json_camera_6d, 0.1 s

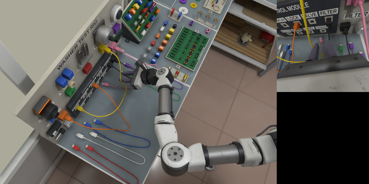R -72 -72 1086, -83 -3 56, 30 -87 40, 27. Camera 1095, 9 -39 -92
{"arm": {"position": [-0.072, -0.072, 1.086], "rotation": [-0.477, -0.496, -0.726, 0.301, -0.868, 0.396], "gripper": 0.027}}

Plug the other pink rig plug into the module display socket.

{"arm": {"position": [-0.114, -0.060, 1.122], "rotation": [-0.480, -0.493, -0.726, 0.295, -0.870, 0.396], "gripper": 0.027}}
